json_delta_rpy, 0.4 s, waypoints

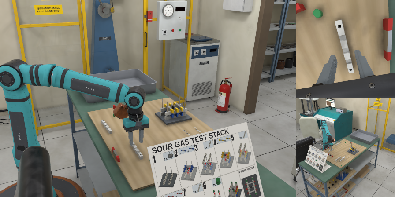R 573 164 69, 0 0 -100, -69 -73 0, 38. Base. Camera 1065 -829 758, -37 84 -39, 92 40 1

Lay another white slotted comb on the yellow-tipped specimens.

{"arm": {"position": {"x": -0.1, "y": 0.8, "z": -34.7}}, "base": {"forward": 0.2, "left": -0.1, "turn_left": 0.0}}
